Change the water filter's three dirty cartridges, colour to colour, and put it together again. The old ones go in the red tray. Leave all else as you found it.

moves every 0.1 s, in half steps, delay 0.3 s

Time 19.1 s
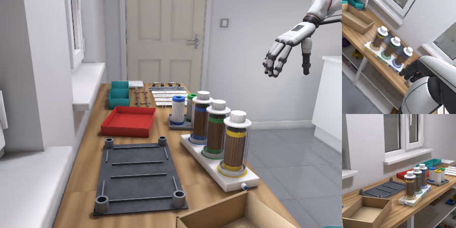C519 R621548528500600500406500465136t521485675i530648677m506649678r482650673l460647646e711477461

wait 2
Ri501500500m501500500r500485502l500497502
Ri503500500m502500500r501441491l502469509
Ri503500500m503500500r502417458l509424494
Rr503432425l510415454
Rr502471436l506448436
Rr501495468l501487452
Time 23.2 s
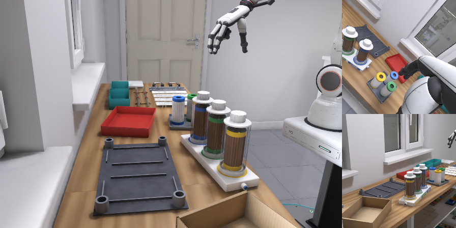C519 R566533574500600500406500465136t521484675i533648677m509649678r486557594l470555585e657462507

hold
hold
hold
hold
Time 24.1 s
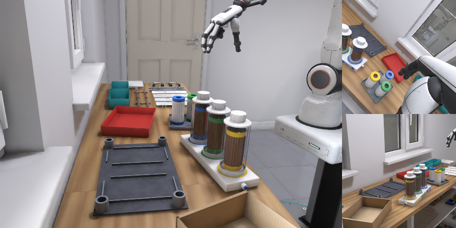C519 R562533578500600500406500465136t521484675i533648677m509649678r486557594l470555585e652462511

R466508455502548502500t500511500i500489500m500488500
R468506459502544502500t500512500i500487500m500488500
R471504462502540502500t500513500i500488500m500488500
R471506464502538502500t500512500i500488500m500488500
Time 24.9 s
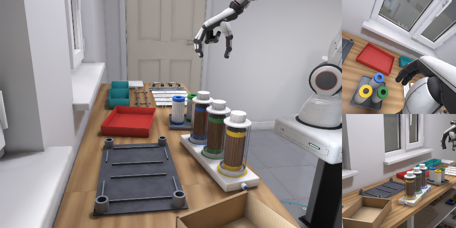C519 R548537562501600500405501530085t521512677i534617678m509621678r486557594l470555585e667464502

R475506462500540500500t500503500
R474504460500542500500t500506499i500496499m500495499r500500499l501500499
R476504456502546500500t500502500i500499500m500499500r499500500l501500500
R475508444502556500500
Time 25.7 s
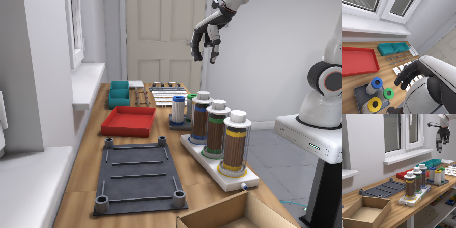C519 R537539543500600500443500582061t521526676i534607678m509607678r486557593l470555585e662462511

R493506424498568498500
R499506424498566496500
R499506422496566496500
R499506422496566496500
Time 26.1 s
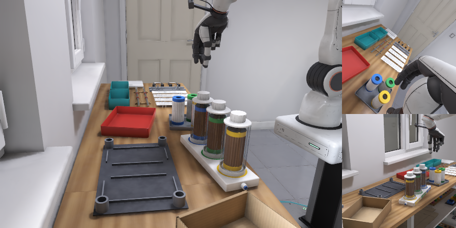C519 R532540528498600501489499599062t521525677i534608678m509608678r486557594l470555585e644462511

R501506424496566498500
R501510426496566498500
R500514438496564496500
R500524458496562496500
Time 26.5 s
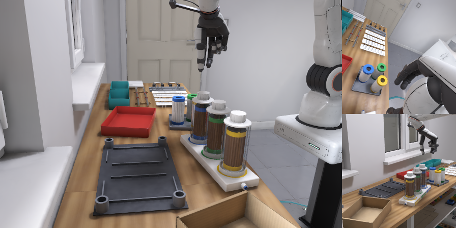C519 R532541512499600502538499593062t521525677i534608678m509608678r486557594l470555585e624466505

R500532478496556498500
R501530494494544499500
R502522502494532499500
R502510504
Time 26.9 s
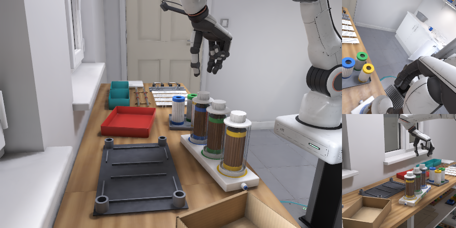C519 R532544498500600502576499565062t521525677i534608678m509608678r486557594l470555585e610473500

R502504502498504500500
hold
R502498500
R502504502
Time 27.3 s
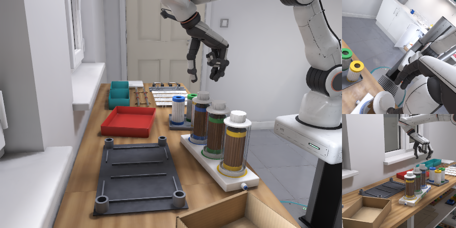C519 R532549497500600501590500545062t521525677i534608678m509608678r486557594l470555585e605476501

R502524502498504500500t500508499i500497499m500496499r500501499l500500499
R502540502498510500500t500501500i500499500m500499500r500501500l500501500
R502544502500512500500t500505500i500497500m500497500l500500499
R502542502500510502500t501515497i499492499m500492498r500500497l500501497
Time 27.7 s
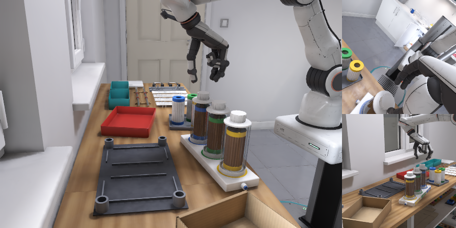C519 R532550497500600500590500544062t521525677i534608678m509608678r486557594l470555585e605476501

R502540502500508502500t500499500i500500501m501500500r500499500l501500500
R502530502498506500500i500502501m500502501l500500501
R502514500498504500500t499490502
Rl500500501
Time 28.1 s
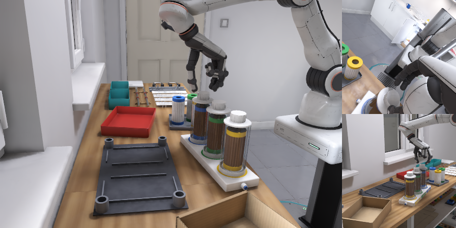C519 R532559497500600500593500538048t522534676i533603677m509603677r486558593l470556583e603477502

Rt500499500
hold
hold
hold
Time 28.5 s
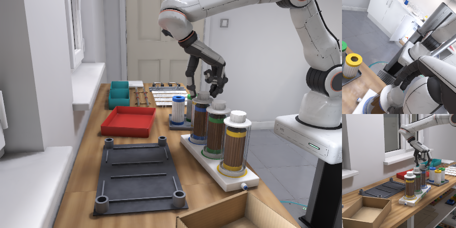C519 R532564497500600500594500534057t521527677i533605678m509605678r486557594l469556584e602477502

R502498502
hold
R504498502
hold
R502498502
Rt500502500i500497500m500498500
R502498502500498500500t500507500i500492500m500492500
R502500500t500512500i500488500m500489500
Ri500494500m500495500
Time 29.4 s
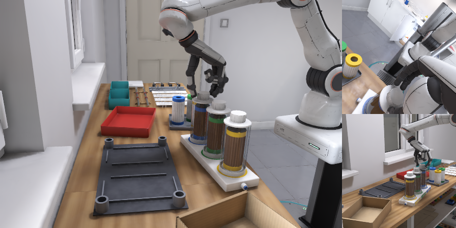C519 R532563497500600499594501534056t521527676i533605678m509605678r486557594l470556585e602477502

Rt500499500i500495500m500496500
Rt501511497i499493498m500494498r500501499l500500499
Rt503529491i498484495m500486494r500500496l501500496
R502500502t504541486i498480493m499482492
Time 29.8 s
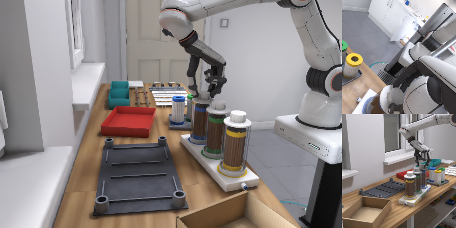C519 R532563497500600499594500535039t521536677i533596679m509596678r486557594l470556585e602477502

R502500502500502500500t504538487i498481494r500500496l501501496
Rt504538487i497480494m499482493r500500496l501501496
Rt504536489i497481495m500483494r500500496
Rt504533490i497483495m500485495r499501496l500501497
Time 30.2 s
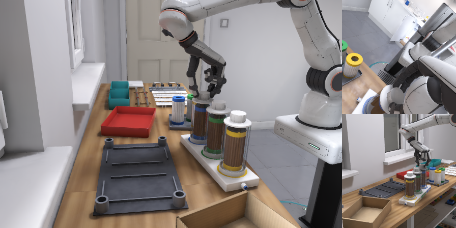C519 R532564497500600499594500535035t521537676i534593678m508593677r486557590l470556581e602477502

Rt503529491i498485495m500487495r499501496l500501497
Rt503528492i498485496m500487495r500501496l500501497
Rt505543485i497478493m500480492r500501497l500501497
R500498500500498500500t506546482i496476492m499478491r500502498
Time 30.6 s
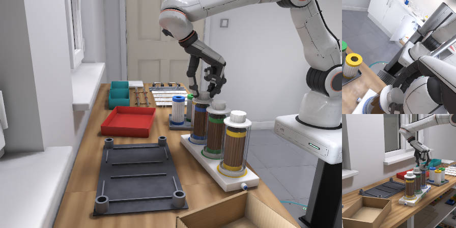C519 R532564497500600499594500535035t521537676i534593678m508593678r486557585l470557577e602477502

Rt506548481i496474491m499477490r499502498l500501498
R502498502500498500500m499476490
R502500502500498500500r499502498
R502504502
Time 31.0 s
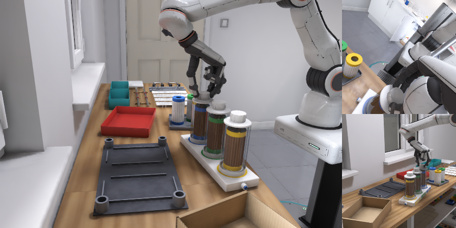C519 R532564497500600500594500535034t521538676i534593678m508593677r486559581l469559573e602477502

R502508502500498500500
R502510502500496500500
R500512502500486500500
R500512502500470500500
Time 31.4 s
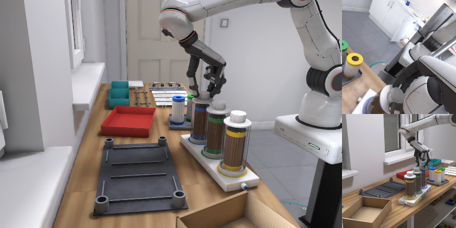C519 R532564497500600500593500536034t522538676i534593678m508593677r485560579l469559572e602477502

R500512504500454500500
R500512504502442500500
R498512504502428500500
R499512506502412498500
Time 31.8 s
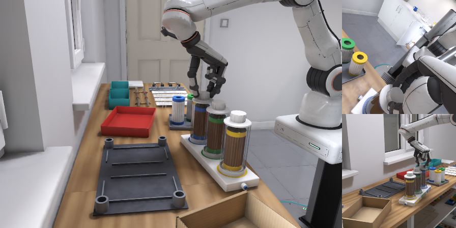C519 R532564497499600499587501550033t526538676i534594678m508591677r485561579l469559572e603476501

R499510506502404498500
R498510504502404500500
R498510504500406500500
R498508504500404500500
